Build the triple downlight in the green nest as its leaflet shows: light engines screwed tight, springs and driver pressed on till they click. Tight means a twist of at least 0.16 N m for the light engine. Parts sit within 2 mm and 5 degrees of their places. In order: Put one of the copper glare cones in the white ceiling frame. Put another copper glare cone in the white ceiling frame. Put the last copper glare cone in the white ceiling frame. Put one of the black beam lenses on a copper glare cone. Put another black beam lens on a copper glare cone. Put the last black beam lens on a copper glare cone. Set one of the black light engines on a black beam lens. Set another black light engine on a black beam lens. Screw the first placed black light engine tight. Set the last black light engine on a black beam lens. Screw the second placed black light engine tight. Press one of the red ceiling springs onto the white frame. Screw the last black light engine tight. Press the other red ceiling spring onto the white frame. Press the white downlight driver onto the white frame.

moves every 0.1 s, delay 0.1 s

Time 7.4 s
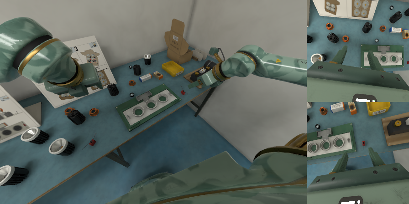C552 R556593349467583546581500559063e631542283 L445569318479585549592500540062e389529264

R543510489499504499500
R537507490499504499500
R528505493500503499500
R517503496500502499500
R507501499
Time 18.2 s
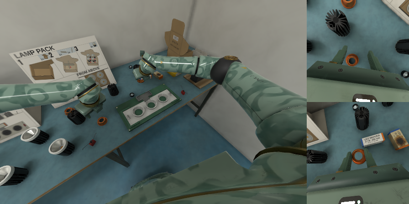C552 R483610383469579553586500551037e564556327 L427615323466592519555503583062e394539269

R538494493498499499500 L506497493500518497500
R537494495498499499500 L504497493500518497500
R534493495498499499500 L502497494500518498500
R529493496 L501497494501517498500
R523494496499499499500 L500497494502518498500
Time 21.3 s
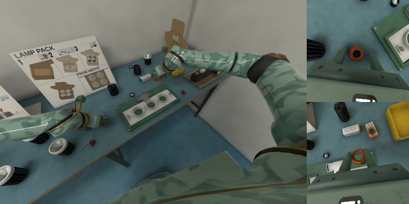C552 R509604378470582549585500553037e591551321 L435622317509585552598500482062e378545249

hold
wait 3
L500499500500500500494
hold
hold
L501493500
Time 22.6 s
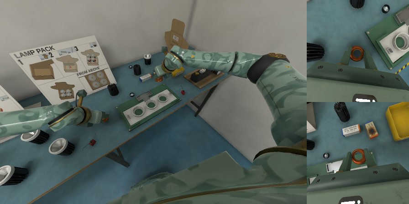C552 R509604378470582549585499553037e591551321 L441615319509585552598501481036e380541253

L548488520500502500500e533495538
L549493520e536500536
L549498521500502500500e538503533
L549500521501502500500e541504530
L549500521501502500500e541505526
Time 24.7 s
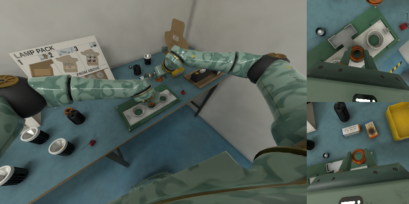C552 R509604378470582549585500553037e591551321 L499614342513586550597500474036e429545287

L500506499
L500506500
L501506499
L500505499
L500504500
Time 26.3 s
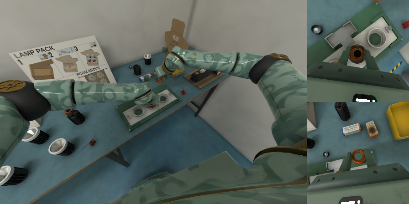C552 R510605376469582548584500555037e593552320 L500617342514585550597499474043e429548286

R506508470501490501500 L466482492500499500500
R507510466501488502500 L456484491
R508510468502488502500 L451485492499499500500e458484482
R508510472502490502500 L449488493e459486479
R506510479501492502500 L448490495
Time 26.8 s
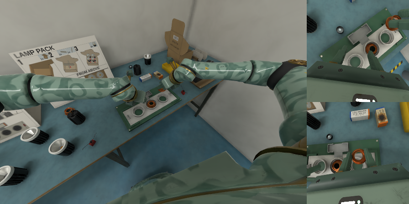C552 R514609361458579543572500570037e605553313 L480608338513585550597499475062e411539280

R504509486501494501500 L447492496500499500500
R502506492501496501500 L447493497
R501503496 L448494497499499501500
L448495499
L448495500500499500500e475495471
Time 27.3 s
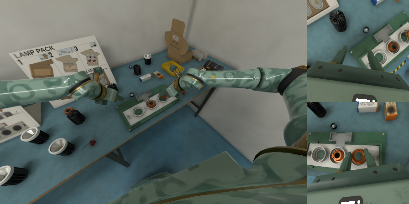C552 R516613354451578540564501576037e610554309 L452603337513586550597500476062e390536265

R500499500 L447496499e478495471
L447496499
L447497500500499501500
L448498499
L448499498500499500500
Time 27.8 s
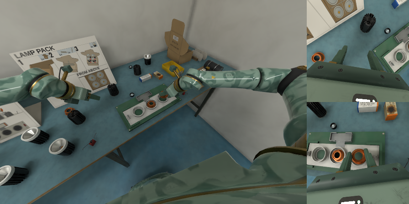C552 R516614354451578540565501576037e610554310 L422601337512585551597500478062e378535250

L447501497
L448503494499499500500
L449506490499498500500
L456511485
L466515480500499501500
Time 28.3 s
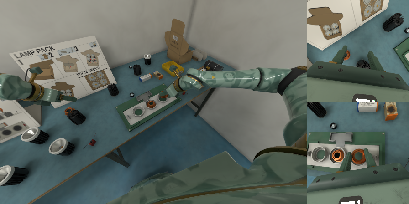C552 R516614354451578540565501576037e610554309 L393603334511586550598499480062e373538237

L478517481500498501500
L490516486e497503489
L497512492
hold
L500501499
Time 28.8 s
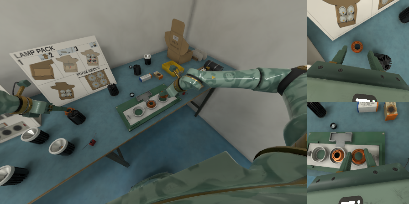C552 R516614354452578540565501576037e610554309 L382611326510586550598500482062e370541230

hold
hold
R499503499 L501504503
R498507498 L502510506501500500500
R498509498 L503514509
R499508499 L503515511501499500500
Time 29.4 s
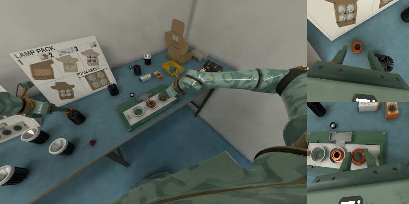C552 R515615353452578540565500576037e609555310 L383614327510586551598500482062e371542231

R500507500 L503514509
R500505499 L502513507
R500505499 L500509505
R501505500 L501506503
R501505500 L500503502
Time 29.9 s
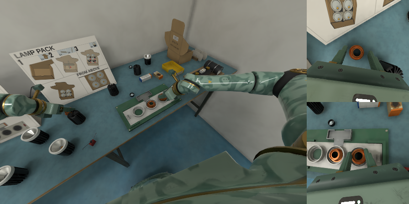C552 R515619353452578540564501576037e608557310 L384621332509585551598500482062e373546237

R500504499
hold
hold
hold
L501499499500500500469
hold
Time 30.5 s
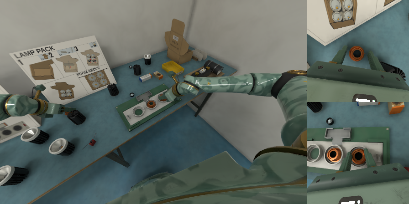C552 R515621353452578540565501576037e608558310 L384622333509585551598500483062e373547238

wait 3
L500499500500500500494
hold
hold
R500500500500501499510 L500500499
R500500500500501499506
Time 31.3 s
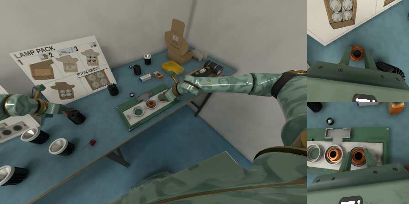C552 R515621353452578540565500576037e608558310 L384622333509585551598500483036e373547238

R500499500500500500500
hold
L500498500
R501496500 L500492501
R499491500 L503486503
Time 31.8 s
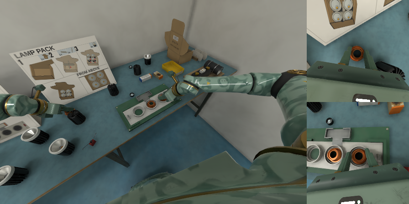C552 R515621353452578541565500576043e608558310 L384621333509585551598500483036e373547238

R493487502500501500500 L512482511
R486486504500503500513 L522481519
R477488507499505499500 L534482519501500500500
R469490509499506499500e469499521 L545483513e508488518
R464492507499507499500 L550486504e507487515
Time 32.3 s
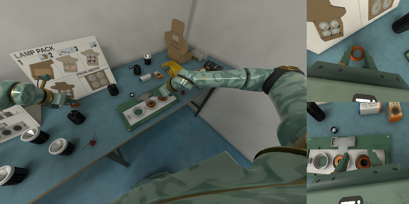C552 R507614356455579542569501572056e603557314 L396612340509585552598500483036e375543243

R462493504499508499500 L551489495
R461495501500508499500 L551491488501500500500
R461496499500509500500 L551491484
R462499498500509500500 L551493482
R464502498500509499500 L550495481
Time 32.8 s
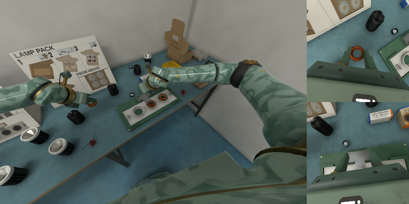C552 R486612357463580548579501561056e580558324 L424606335509584553599501483036e378538250

R469505499500508499500e460496506 L546497483e511497516
R475506500500506500500e467492504 L540498486501500499500e512497517
R483505502500505500500e477494502 L531498491
R490506501500504500500e485497501 L522499495
R495503500 L511500497
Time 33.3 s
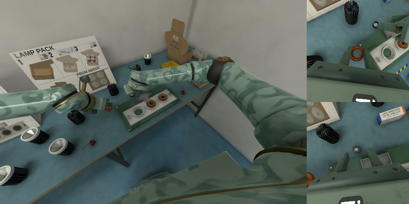C552 R472615358471580552587500550056e560557327 L445605328509584554599500483036e384537258

hold
hold
L500499500
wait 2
R501500500
hold
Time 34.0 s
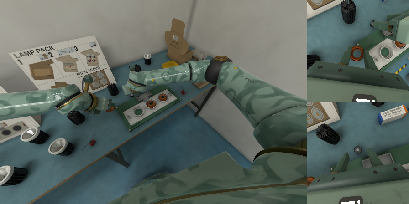C552 R471615358471580552587500549056e558557327 L447605328509584554599500483036e385537259

hold
hold
R498505502e496498500
R495510505e492497500
R493513506e491502499
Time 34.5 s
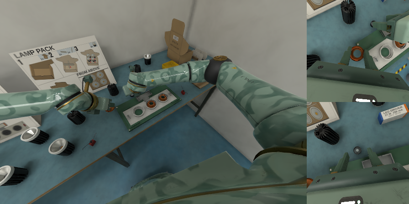C552 R470617359471580552587500549056e558557327 L447605328509584554599500483036e385537259

R493514507e491507498
R494514507e491504498
R496512506e492500499
R497508504e494500500
R498506502e497502499
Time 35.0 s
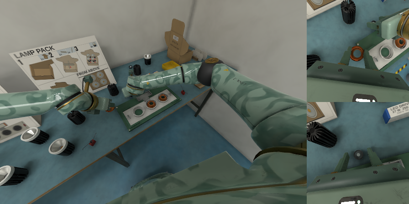C552 R467625363471580552587500549056e552558326 L447605328509584554599500483036e385537259

R499503501e499502499
hold
hold
R500499500500500500467
hold
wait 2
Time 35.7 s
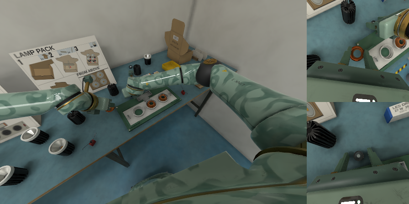C552 R467626363471580552587500549056e551559326 L447605328509584554598500483036e385537259

hold
hold
hold
R501499499500500500494
hold
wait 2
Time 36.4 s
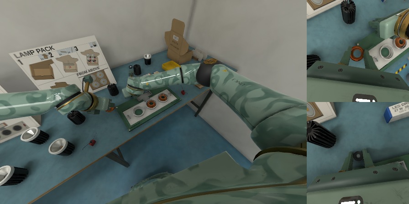C552 R467626363471580552587500549029e551558326 L447605328509584554598500483036e385537259

R500493500 L507501500500501501500
R502485499500498500500 L515502501500502501500
R509476494499494499500 L522503501499504500500
R517470489499490498500 L528505501499506500500
R526470481498486498500 L534506501499506500500
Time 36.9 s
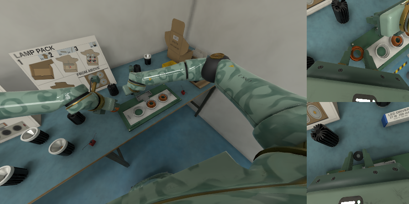C552 R470618361468581550584499555029e555554327 L454607328511585552598500478036e388537263

R534473475497484497500 L539506502499506500500
R539477471497483497500e549478496 L540505502500506500500
R540481469497482498500e550481491 L538506501500504500500
R537483472498484499500 L533506501500503500500
R533484478499486499500 L527506501500503500500
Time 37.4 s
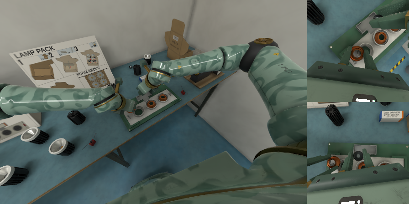C552 R489605347458584535563499577029e580543326 L475611330516585550595501469036e401541275

R525487485499490499500 L518506501500502500500
R517490490499493499500 L512505501500502500500
R508494495499496500500
L502500499
hold
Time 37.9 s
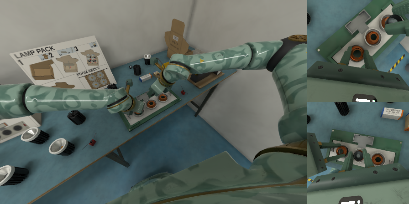C552 R498600342454584528552500586029e594539321 L483614330517586549594501466036e409544279

hold
L500503499
L500506500500500499500
L500507500e500502500
L499506500e501501501
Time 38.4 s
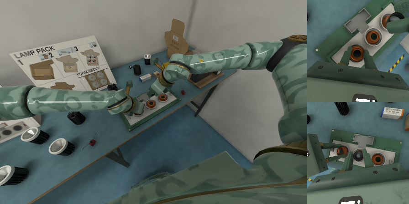C552 R498600342454584528552500585029e595539321 L483615330518585549594500466036e409545279

L500505500
L500505499
L500505499
L500504499
L500502500
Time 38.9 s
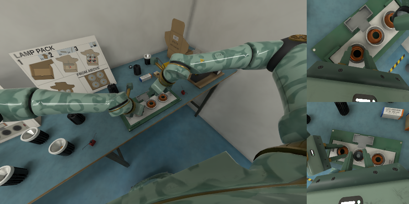C552 R499600342454584528552500585029e595539321 L483618330518585549594500466036e409546279

hold
L500500499
hold
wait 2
L500499500500500500510
L500499500500500500507
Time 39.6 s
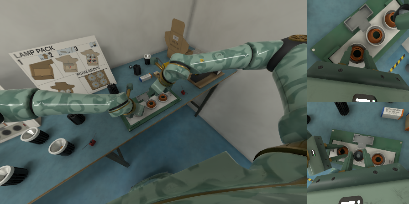C552 R499600342454584528552500585029e595539321 L483619330518585549594500466036e409547279

hold
hold
L500496499
L500490499
L494482500500499500513
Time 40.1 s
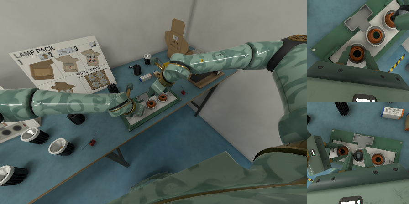C552 R499600342454584528552500585029e595539321 L483618330518585549594500466043e409546279

L484475500500496500500
R497502497500499500500 L474470500500495500500
R491507492501497501500 L467466500500495500500
R483514486501495502500 L463464501501494500500
R475520481501492503500 L461464501501494501500
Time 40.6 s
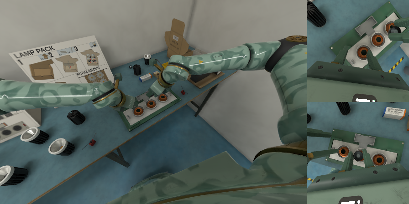C552 R497601340453584527550500586029e593540321 L472604330515585550596500472056e400537274

R471523479502492503500e477515508 L461463501500494501500e476474477
R471522479502492503500 L461463501500494500500e478476474
R476519483501493503500 L464465501501494500500e481481475
R484515489501495502500 L467469501501494500500e484485477
R491510493501497502500 L474475501500495500500
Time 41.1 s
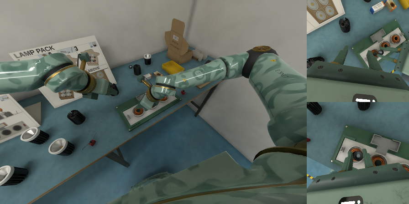C552 R483613330446581522537500593029e582549325 L451584331509584553599500483056e388525260

L481483501500497500500
L489489500500498501500
L495495500
hold
hold
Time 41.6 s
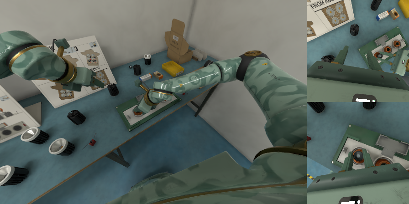C552 R480616328444580521535500594029e580551325 L442576331506584554599500488056e384522254

hold
R500502500
R499505500
R499506500
R500505500
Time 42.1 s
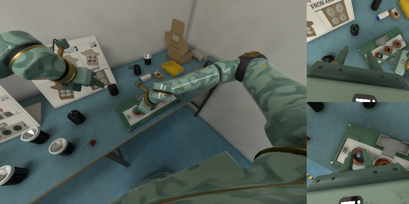C552 R480618328444580521535500594029e580552325 L442576331506584554599501488056e384522254

R501503499
R500502499
R500501500
hold
hold
R501500499500500501511
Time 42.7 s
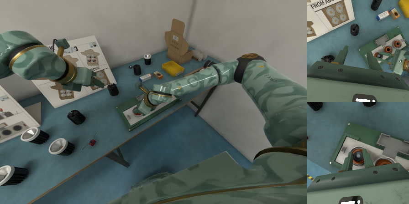C552 R480619328444580521535500594029e580554325 L442576331506584554599501488056e384522254

hold
R500500500500500500500
hold
R500498499
R500492499
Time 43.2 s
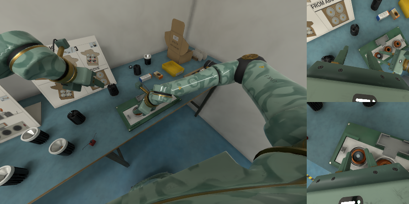C552 R480619329443580521535500594040e580554325 L442576331506584554599501488056e384522254

R501484500500500500516
R504475505500499499500
R507466511500499498500
R509458515499498497500
R509454516499498497500e509464498
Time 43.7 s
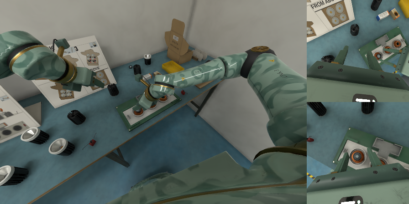C552 R482609331444580521534500594056e582547325 L442576331506584554599501488056e384522254

R508456515499498497500
R507461514499498497500
R506470510499498498500
R504480507499499499500
R502490504
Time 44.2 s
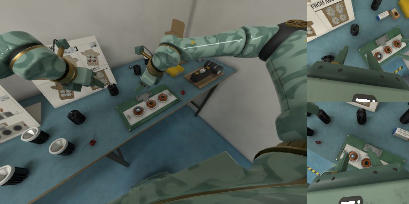C552 R486587339447583517531500595056e586532324 L442576331506584554599501488056e384522255

R501497501
hold
hold
hold
B500503500
B501510502
